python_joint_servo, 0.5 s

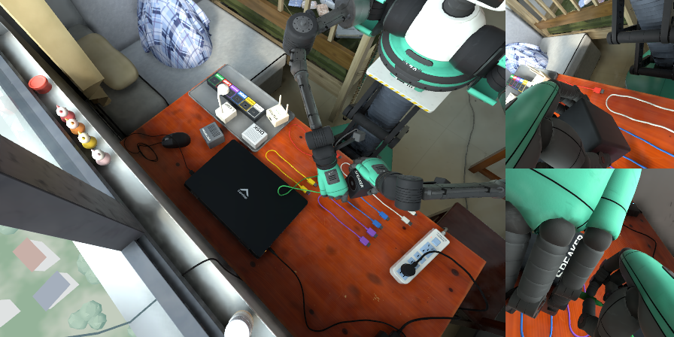R joints 99 20 -100 77 111 -43 -4, 542 91 99, -23 16 -96, 54 84 1, 0, tips 17 35 106, 19 53 108, 6 45 62, -10 44 56, -22 42 51. L joints 96 44 -86 86 124 -88 -86, 478 129 147, 1 0 -100, 61 79 0, 59, tips 16 -10 124, 21 -84 125, 4 -84 125, -13 -83 122, -27 -82 109. Torso joints 211. Base. Camera 906 104 878, -26 -31 -91, -71 70 -3
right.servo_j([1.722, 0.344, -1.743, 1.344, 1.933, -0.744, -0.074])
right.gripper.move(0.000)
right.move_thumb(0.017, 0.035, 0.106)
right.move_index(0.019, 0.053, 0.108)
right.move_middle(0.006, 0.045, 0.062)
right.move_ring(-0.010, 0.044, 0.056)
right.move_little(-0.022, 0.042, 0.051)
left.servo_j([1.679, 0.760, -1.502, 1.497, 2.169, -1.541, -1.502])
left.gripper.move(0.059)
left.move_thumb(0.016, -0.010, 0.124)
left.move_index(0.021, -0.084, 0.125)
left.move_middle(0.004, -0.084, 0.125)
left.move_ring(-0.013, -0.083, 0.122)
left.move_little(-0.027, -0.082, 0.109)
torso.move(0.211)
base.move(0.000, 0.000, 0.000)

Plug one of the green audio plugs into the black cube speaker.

right.servo_j([1.730, 0.346, -1.750, 1.371, 1.917, -0.733, -0.042])
right.gripper.move(0.001)
right.move_thumb(0.019, 0.050, 0.098)
right.move_index(0.023, 0.037, 0.096)
right.move_middle(0.006, 0.045, 0.063)
right.move_ring(-0.010, 0.044, 0.055)
right.move_little(-0.021, 0.042, 0.051)
left.servo_j([1.680, 0.762, -1.501, 1.500, 2.169, -1.541, -1.500])
left.gripper.move(0.044)
left.move_thumb(0.020, -0.068, 0.100)
left.move_index(0.020, -0.049, 0.117)
left.move_middle(0.005, -0.067, 0.122)
left.move_ring(-0.012, -0.073, 0.121)
left.move_little(-0.027, -0.080, 0.110)
